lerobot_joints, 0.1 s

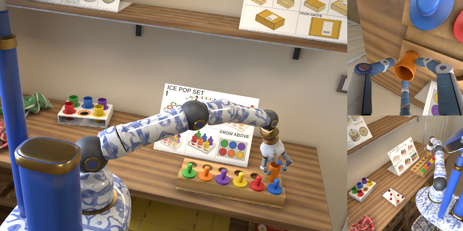R joints 59 67 14 44 -16 49 -125, 496 -588 84, 23 -29 -93, 24 94 -24, 54, tips 0 -36 146, 30 18 146, -30 17 146. Torso joints 582. Base. Camera -799 -408 957, 86 17 -48, 23 -97 8
{"j1.pos": 58.9, "j2.pos": 66.9, "j3.pos": 14.4, "j4.pos": 43.6, "j5.pos": -15.9, "j6.pos": 49.2, "j7.pos": -125.2, "grip.pos": 38, "thumb_x.pos": 0.0, "thumb_y.pos": -35.7, "thumb_z.pos": 146.0, "index_x.pos": 30.0, "index_y.pos": 17.5, "index_z.pos": 146.3, "middle_x.pos": -29.7, "middle_y.pos": 17.2, "middle_z.pos": 146.1, "t1.pos": 582.5, "forward.pos": 0.0, "left.pos": 0.0, "turn_left.pos": 0.0}

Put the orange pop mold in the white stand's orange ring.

{"j1.pos": 58.9, "j2.pos": 67.0, "j3.pos": 14.4, "j4.pos": 43.8, "j5.pos": -16.0, "j6.pos": 48.9, "j7.pos": -125.2, "grip.pos": 33, "thumb_x.pos": 0.0, "thumb_y.pos": -32.6, "thumb_z.pos": 146.0, "index_x.pos": 26.0, "index_y.pos": 15.5, "index_z.pos": 146.3, "middle_x.pos": -26.8, "middle_y.pos": 15.8, "middle_z.pos": 146.1, "t1.pos": 582.5, "forward.pos": 0.0, "left.pos": -0.2, "turn_left.pos": 0.0}
